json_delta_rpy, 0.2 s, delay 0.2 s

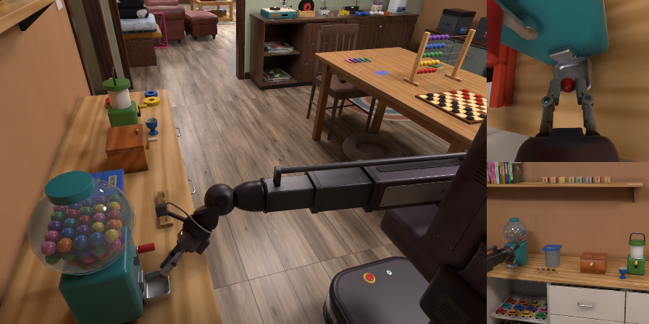R 82 822 54, -29 73 -61, 91 1 -42, 20. Camera -377 784 638, 79 -24 -57, -29 -96 1

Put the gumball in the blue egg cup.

{"arm": {"position": {"x": 46.7, "y": -8.4, "z": 5.9}, "rotation": {"roll": 2.7, "pitch": -3.4, "yaw": -2.6}, "grip": 0.00}}
